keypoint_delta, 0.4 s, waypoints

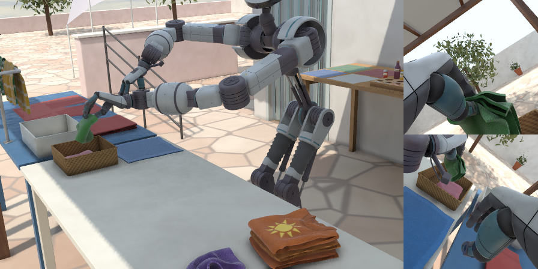R -367 541 2340, -7 100 -6, -81 -9 -58, 32, tips 21 32 153, 30 84 155, 6 84 154. L -523 526 2032, -71 59 -38, 52 81 27, 4, tips 21 -39 155, 30 -63 155, 9 -64 156. Base. Camera 747, -2 30 95, 100 5 0

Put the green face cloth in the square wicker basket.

R530517475508499517518503492t500500500i500499500m500500500 L659501484497493494502500496t505455481i498526487m498515492 B500500500
